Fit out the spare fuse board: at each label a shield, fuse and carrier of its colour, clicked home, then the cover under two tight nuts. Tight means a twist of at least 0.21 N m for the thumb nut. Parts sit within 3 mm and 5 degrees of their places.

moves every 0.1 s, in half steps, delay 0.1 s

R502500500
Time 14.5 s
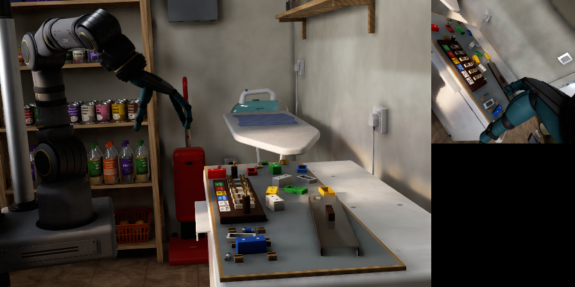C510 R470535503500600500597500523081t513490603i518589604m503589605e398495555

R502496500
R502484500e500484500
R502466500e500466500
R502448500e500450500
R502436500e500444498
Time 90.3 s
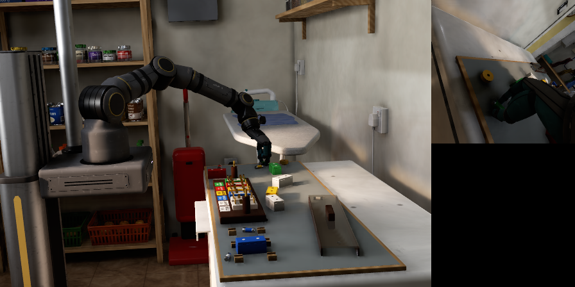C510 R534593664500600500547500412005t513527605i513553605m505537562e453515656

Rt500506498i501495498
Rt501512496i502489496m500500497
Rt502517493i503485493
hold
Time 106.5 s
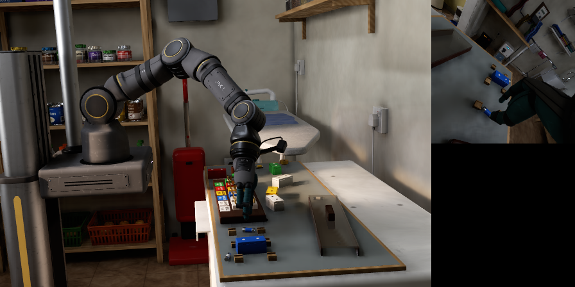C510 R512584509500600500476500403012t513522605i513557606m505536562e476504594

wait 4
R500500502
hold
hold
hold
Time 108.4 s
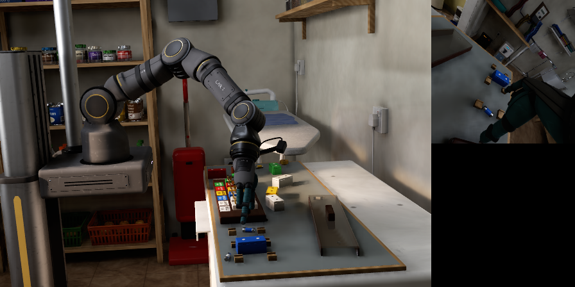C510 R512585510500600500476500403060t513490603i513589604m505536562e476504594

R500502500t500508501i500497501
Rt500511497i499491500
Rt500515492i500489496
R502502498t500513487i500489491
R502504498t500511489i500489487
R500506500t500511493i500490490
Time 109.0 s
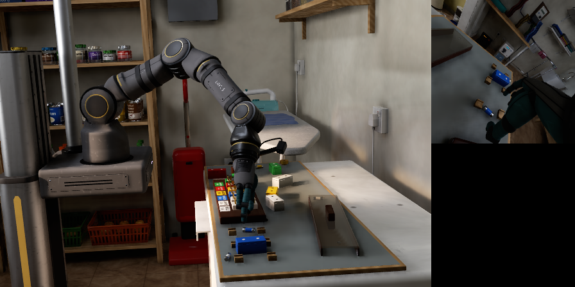C510 R512585510500600500476500403038t513505597i513576601m505536562e476504594

R500512502t501510497i501489494
R498524502t501511499i501490498
R500540502t501509500i501489500
R500552500t500500499i500499500
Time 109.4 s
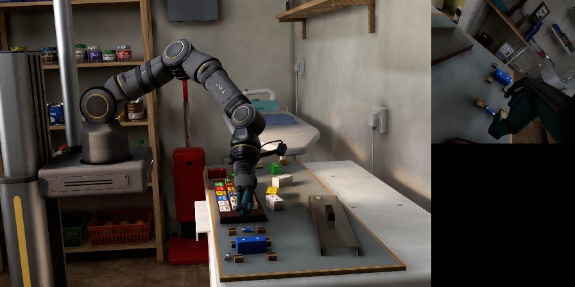C510 R512587510500600500476500403020t514517591i514563591m505536562e476505594

R500554500t500495500i500499500
R500544500t500497500i500498500
R498528500t500502500
hold
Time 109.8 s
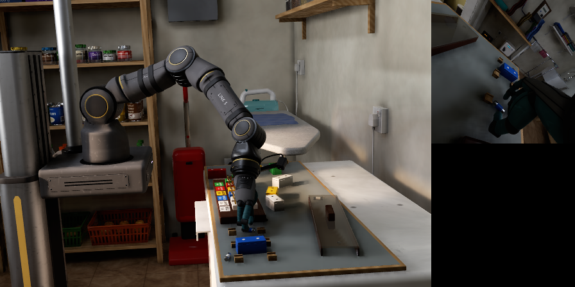C510 R512595510500600500476500403018t514517590i514559591m505536562e478510593

R500504500t500504500
Rt500501499i500498499
Rt501504499i501494498m500500498
Rt501507497i502491496m500500497
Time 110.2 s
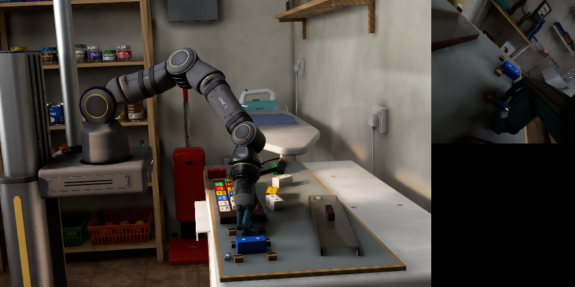C510 R512597510500600500475500403013t514521590i514556591m505536562e479510593

Rt501507498i501493497
Rt501508498i501493498m500500497
Rt500500502i499500503m500500503
Rt499496502i499504503
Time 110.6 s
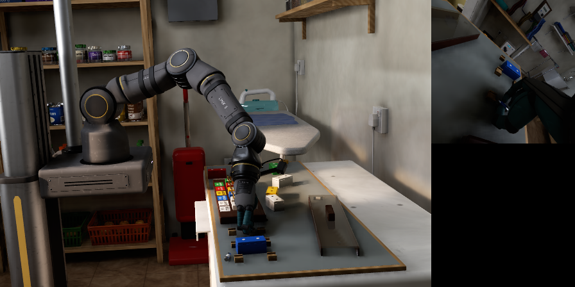C510 R512597510500600500476500403002t515528588i516548588m505536559e479511593

Rt500499501i500500501m500500502
Rt500507497i501493497m500500498
Rt501511496i502489495
Rt500499501i500502501m500500501
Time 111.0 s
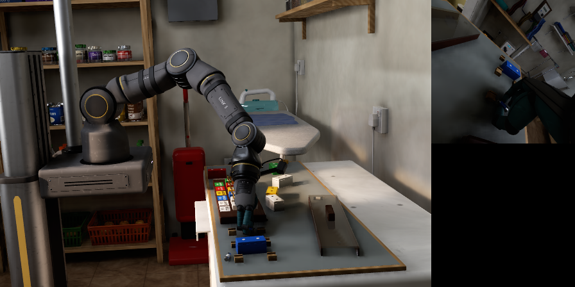C510 R512597510500600500476500403002t515527589i515548590m505536561e479511593

Rt500501500i500499500
Rt501505498i501495498m500501499
Rt501509496i501491496m500500497
hold
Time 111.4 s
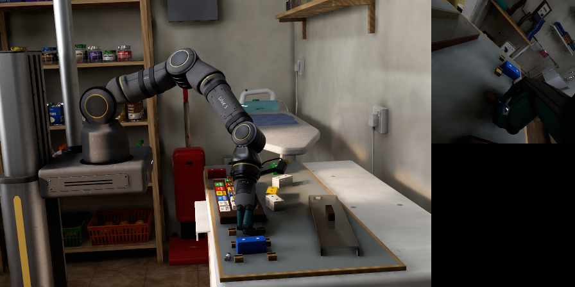C510 R512597510500600500476500403000t515529589i516548590m505536561e479510593

Rt501510496i502491495m500500497
R500498500
R500494500m500500497
R500482500
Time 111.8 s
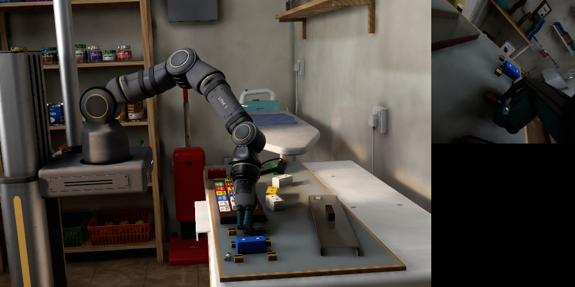C510 R512597510500600500476500403000t515530589i517547591m506537557e479510593

R500464500
R499434504500498500500i500490495m500500498
R500406512500494500500
R500390542500488498500
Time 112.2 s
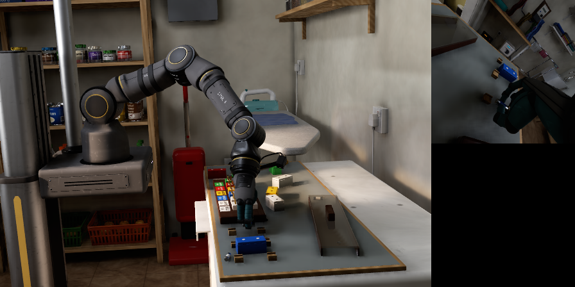C510 R512592510500600500476500403000t514530589i517547591m506536555e478508594

R496394578500484498500
R494418616501480496500t502509496m500501499
R492448642501480496500
R492478657501478496500
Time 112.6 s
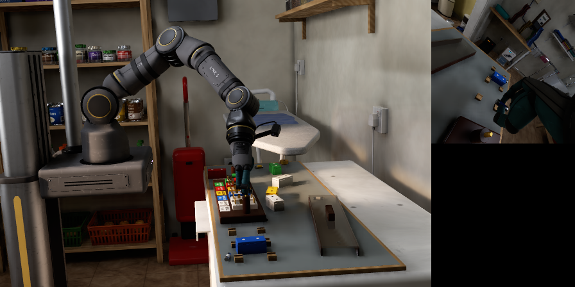C510 R512575520502600500483500401000t514530590i516547591m506537554e471494603

R493500663500480498500
R492522655500480498500
R493544639500482498500
R494556604500484498500
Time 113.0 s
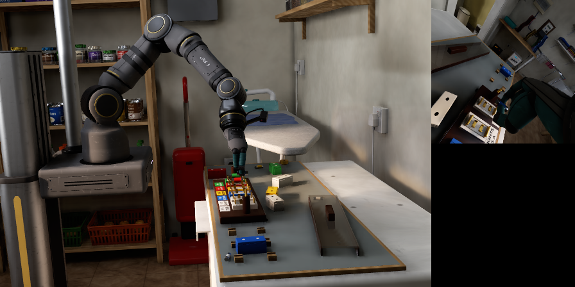C510 R511573545504600500495500400000t515530590i516547592m506537553e461486619

R496560566500488500500
R499546532500492500500
hold
hold
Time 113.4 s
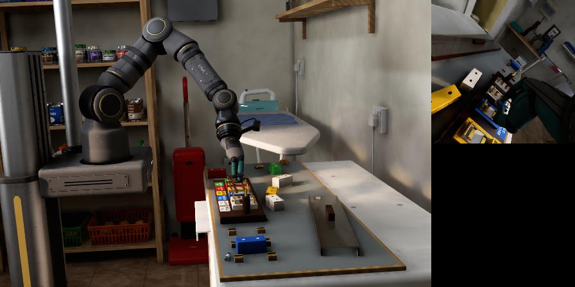C510 R510582558505600500503499400000t515530590i516547591m506537553e459488628

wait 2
R500500498
R500502498500496500500
R500502498500494500500
R500502498500492500500
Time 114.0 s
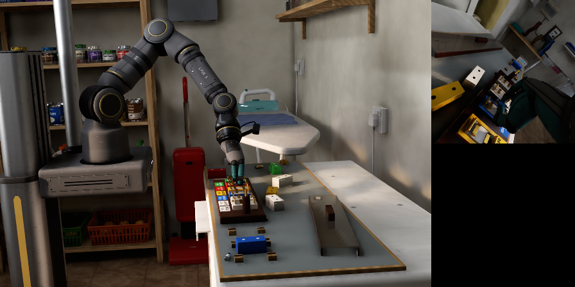C510 R510583559505600500504500400000t515530590i516547591m506537553e460488628

R500502498
R500506498500496500500
R500510500
R500512500
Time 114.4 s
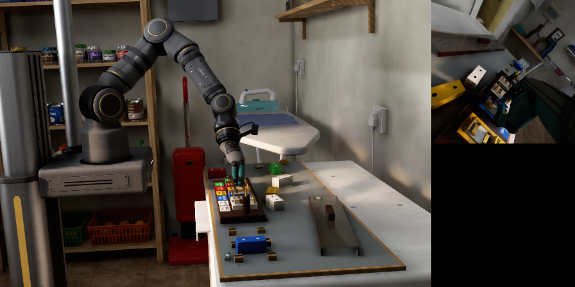C510 R510584559505600500507500400000t515530590i516547591m506537553e460488627

R500512500
R500512498
R500514498
R502514498
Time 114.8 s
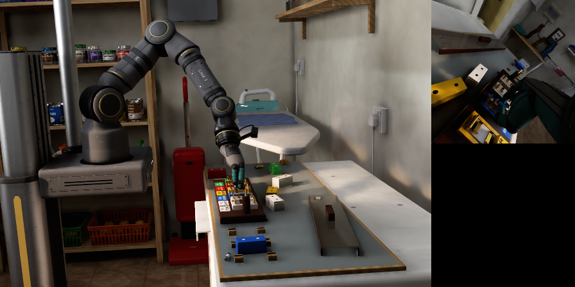C510 R510586559505600500508499400000t515530590i516547591m506537553e461489628

R500514498
R500516498
R500516498
R500514498
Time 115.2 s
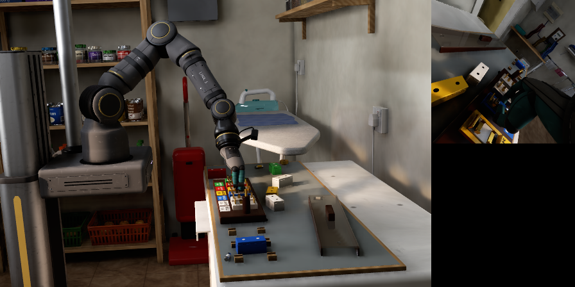C510 R510588559505600500508499400000t515530590i516546591m506537553e462490628

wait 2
R500504498t501508497i501492495
R500500498t501504499i501496498
Rt500499500i500500501
R500496498i500501500
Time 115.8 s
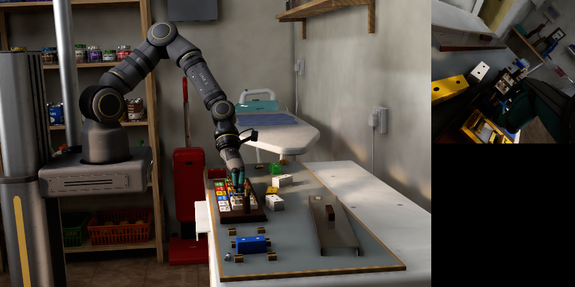C510 R510588559505600500508499400000t515529589i516546590m506537553e462491628

R500480498t500499500i500502500
R503464507502498500500t500498500i500502500
R510456542500494500500t500496500i500504500
R517462586500486502500i499507500m500499504
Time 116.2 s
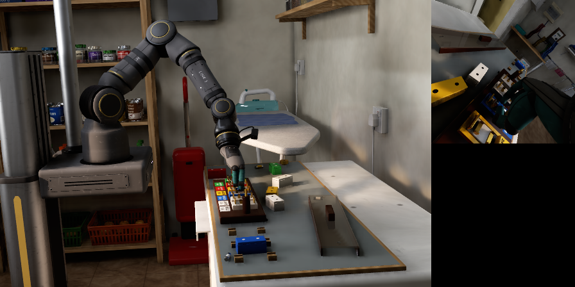C510 R510586559505600500508500400003t515527590i516548591m506537553e460489628

R525476627500482502500m500500505
R529488652500478502500t500499501i499504501m500500506
R532494663500476502500m500500505
R533498667500476502500m500500504
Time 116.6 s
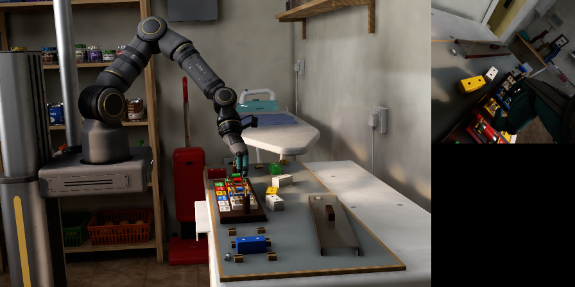C510 R513581575505600500516499401009t515524590i515554591m506537557e452487635

R535498669501476504500m500500503
R535500669501476504500
R535500667501474504500
R533500667500474502500
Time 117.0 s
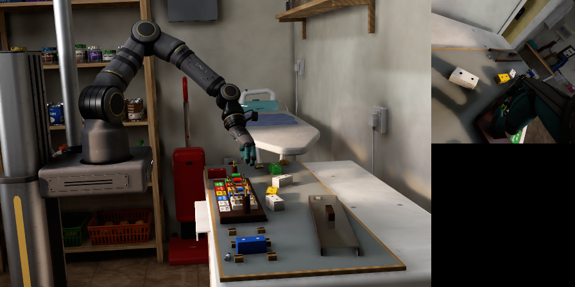C510 R519580602503600500529500404010t515524590i515555592m506537562e445489644

R533500667500474502500
R533502667500476502500
R532510663502476502500
R529520650502478502500
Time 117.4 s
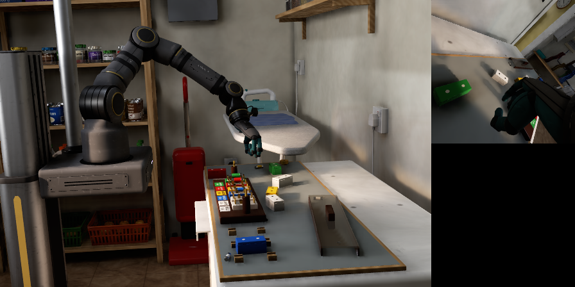C510 R524580629502600500543499410010t515524591i515555592m506537562e443493650

R523532617502482502500
R514540579500486502500
R508532540
hold
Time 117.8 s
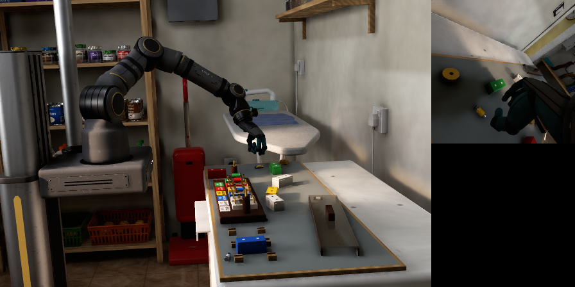C510 R528585650500600500552500415010t515524591i515555592m506537562e445501655

hold
R500502500
R500500498
hold
hold
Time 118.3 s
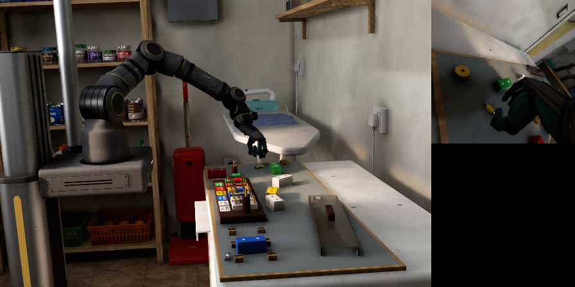C510 R528587653500600500554500416010t515524591i515555592m506537562e445503655

hold
R501498496
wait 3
R503516496
R503534496
R502550498
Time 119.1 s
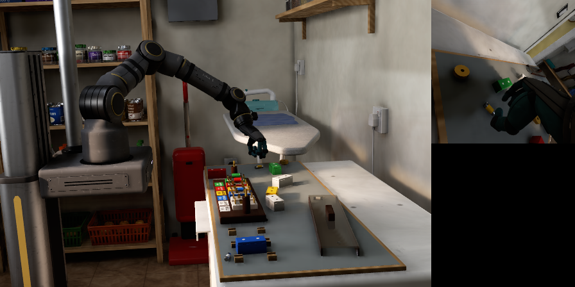C510 R528588652500600500554500416010t515524591i515555592m506537562e445503655

R500552498
R500538498
hold
R500508498
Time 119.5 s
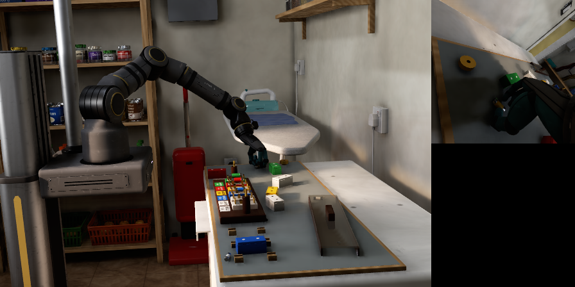C510 R529596652500600500554500416010t515524591i515555592m506537562e447507657

hold
hold
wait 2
Rt500503500i500497500
Rt500505500i501495500
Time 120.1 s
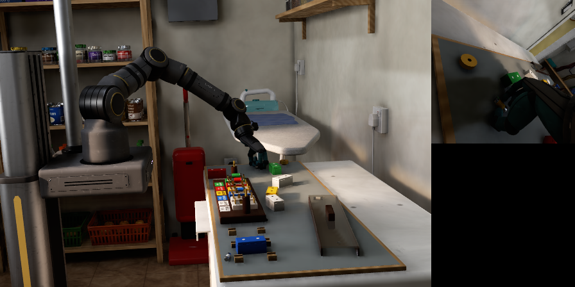C510 R529596652500600500554500416010t515524591i515555592m506537562e447508657

Ri501495500
Ri501495500
Ri501495500
Rt500499500i500499500
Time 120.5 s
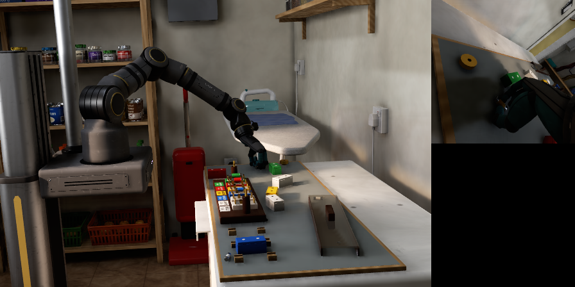C510 R529596652500600500554500416003t515528591i516550592m506537562e447508657

Rt500501498i500497497
Rt501505496i501493495m500500497
R500498498t501509495i502491494
R500496498i502492496
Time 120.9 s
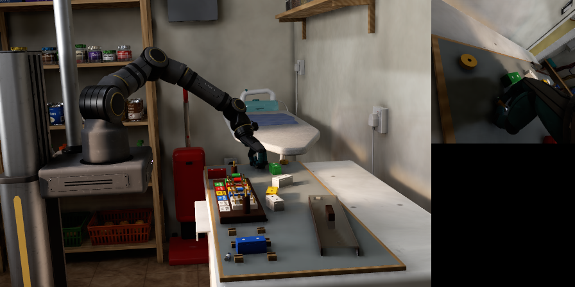C510 R529596652500600500554500416001t515528589i516547590m506537561e447508657

R500490498t501509496i501491496m500500497
R501476496500502500500
R499460492500504498500t501509497m500500497
R494438471502510498500t501510496i502491495m500500497
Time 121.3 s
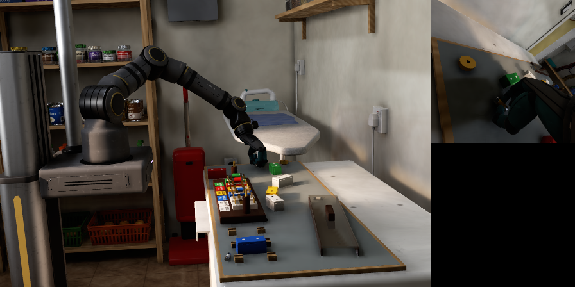C510 R529594652500600500553500415000t515529589i516547591m506537557e447507657

R488424446502516498500
R480428406502520498500
R470446378500524498500m500500498
R466470355500526500500
